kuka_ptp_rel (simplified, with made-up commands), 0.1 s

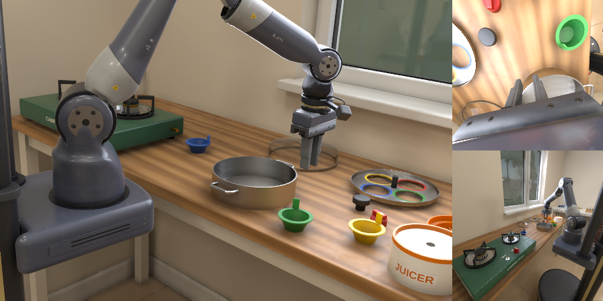R joints 31 39 81 1 61 53, 472 -246 952, 0 1 -100, -99 -10 0, 24. Torso joints 508. Base. Camera -429 -919 1350, 65 68 -33, 74 -67 5

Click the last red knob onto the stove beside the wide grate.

PTP_REL {A1 1.77, A2 2.49, A3 -4.14, A4 -0.05, A5 1.46, A6 1.38}
